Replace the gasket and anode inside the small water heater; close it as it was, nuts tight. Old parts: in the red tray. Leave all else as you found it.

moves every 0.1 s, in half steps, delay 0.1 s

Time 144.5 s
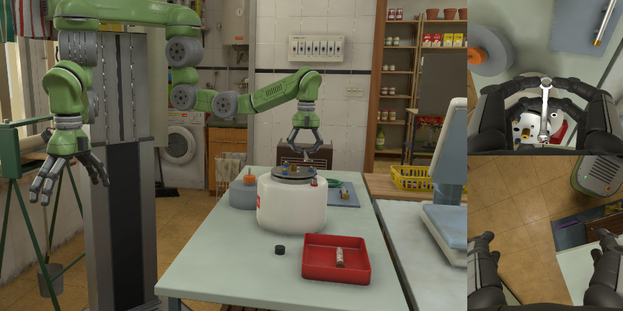C511 R404568486499600499549501587126t519414639i518586640m482586639r482414639e384527558 L558570610499600497600501494013t518516630i518487630m482489631r482512630e491531642

L496498502
L497498510500506500500
L498498520498516498500
L500498534498528498500
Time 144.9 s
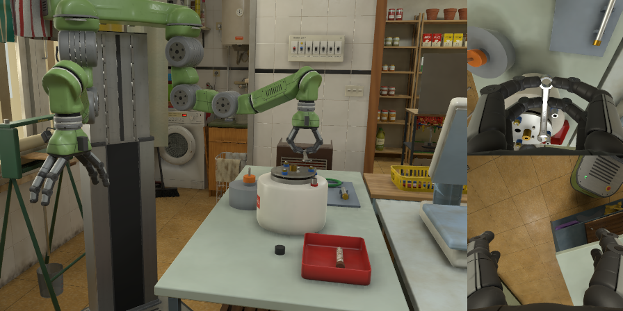C511 R404568486499600499549501587126t519414639i518586640m482586639r482414639e384527558 L558570611499600497600501490013t518516630i518487630m482489631r482512630e491531642

L501498546498538500500
L501498550498542500500
L499498550498542500500
L500504540500534500500
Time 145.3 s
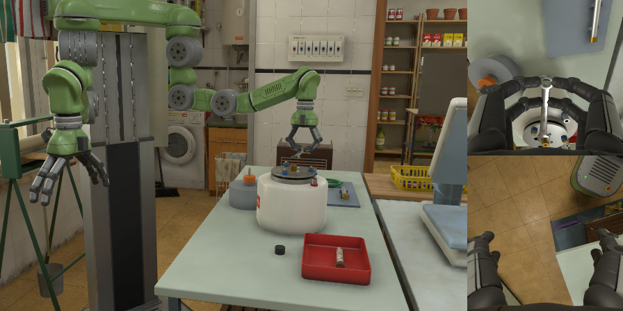C511 R404568486499600499549501587126t519414639i518586640m482586639r482414639e384527558 L558570622498600495592500460013t518516630i518487630m482489631r482512630e489529647

L498514524500520500500
L499516510500508500500
L498508504
hold
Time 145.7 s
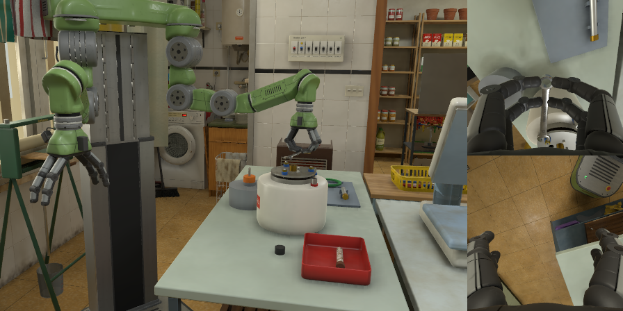C511 R404568486499600499549501587126t519414639i518586640m482586639r482414639e384527558 L559573625498600495587500451013t518516630i518487630m482489631r482512630e488530649

hold
L495502492
L492504483
L492504481
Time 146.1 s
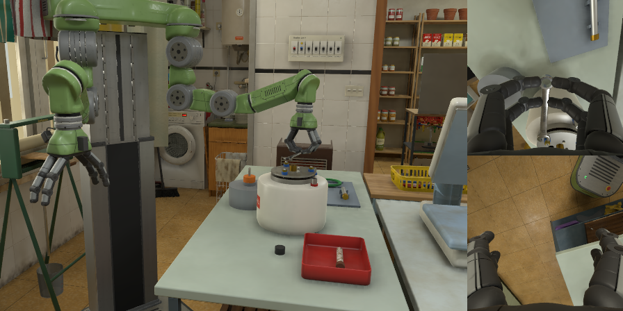C511 R404568486499600499549501587126t519414639i518586640m482586639r482414639e384527558 L558573623498600496587500451013t518516630i518487630m482489631r482512630e488531648

L494504483
L497502488
L497498492
L495498494
